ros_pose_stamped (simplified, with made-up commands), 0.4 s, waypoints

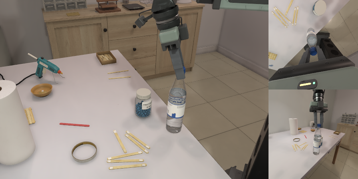R 167 -440 234, -10 30 -95, -95 -32 0, 27. Camera 749 -249 548, -72 -44 -53, -52 85 0
pose: {position: {x: 0.1669, y: -0.4403, z: 0.2338}, orientation: {x: -0.801, y: 0.577, z: 0.131, w: 0.094}}
gripper: {position: 0.0268}

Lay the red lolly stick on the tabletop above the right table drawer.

pose: {position: {x: 0.1517, y: -0.4473, z: 0.2345}, orientation: {x: -0.801, y: 0.576, z: 0.132, w: 0.093}}
gripper: {position: 0.0229}
